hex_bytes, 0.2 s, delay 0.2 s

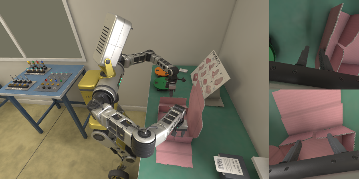R 178 780 484, 1 100 0, -99 1 16, 73. L 220 781 825, -2 99 -14, -16 -14 -98, 29. Base. Camera 858, -5 64 76, 100 8 0

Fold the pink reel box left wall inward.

8008008008008008004F47F791F7D17448EF7E7648800800800
